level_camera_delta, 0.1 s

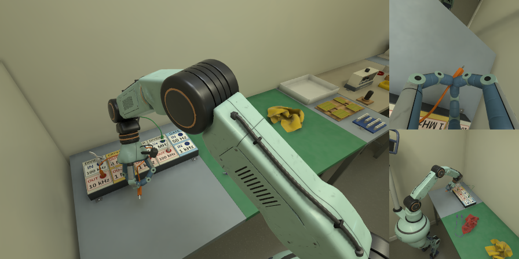R -173 560 354, 15 83 -53, -85 -16 -50, 1, tips 0 -10 132, 5 3 130, -8 6 133. Base. Camera 671, 1 66 75, 100 -1 0

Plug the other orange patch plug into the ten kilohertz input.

R497476508504532491499t500506496i494497496m510493492 B500500500
